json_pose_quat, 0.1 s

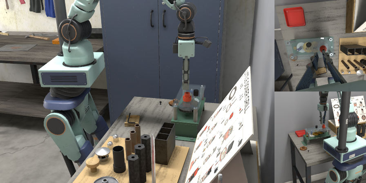R 496 -97 207, 0 0 -100, 2 -100 0, 19. Base. Camera 490 -1288 672, -15 91 -38, 99 14 -5
{"arm": {"position": [0.496, -0.097, 0.207], "rotation": [0.000, -1.000, -0.010, 0.000], "gripper": 0.019}, "base": [0.000, 0.000, 0.000]}

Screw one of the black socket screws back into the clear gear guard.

{"arm": {"position": [0.461, -0.134, 0.207], "rotation": [0.000, -0.977, -0.213, 0.000]}}
